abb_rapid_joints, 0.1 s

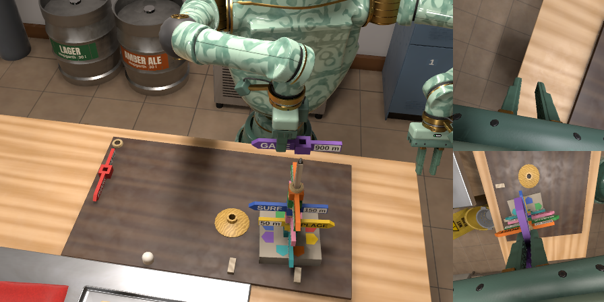R joints 124 19 -93 66 -117 129 -79, 568 -122 1134, -1 1 -100, -99 15 1, 9. L joints 108 65 -107 122 93 -79 76, 491 280 916, 34 -5 -94, -14 -99 0, 24. Torso joints 272. Base. Camera 1270 -294 1890, -67 6 -74, 9 100 -1
T_ROB_R: MoveAbsJ [123.5,18.9,-93.1,66.4,-117.2,128.9,-78.6], vmax, fine, tool0;
T_ROB_R: g_MoveTo 8.8;
T_ROB_L: MoveAbsJ [108.5,64.7,-107.4,122.4,93.4,-79.4,76.4], vmax, fine, tool0;
T_ROB_L: g_MoveTo 23.8;
Set_torso [272.2];
Set_base [0.0,0.0,0.0];

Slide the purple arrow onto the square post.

T_ROB_R: MoveAbsJ [123.0,17.4,-94.3,62.9,-117.5,128.1,-80.8], vmax, fine, tool0;
T_ROB_R: g_MoveTo 0.0;
T_ROB_L: MoveAbsJ [108.5,64.7,-107.4,122.4,93.5,-79.4,76.4], vmax, fine, tool0;
Set_base [-0.1,0.0,0.0];
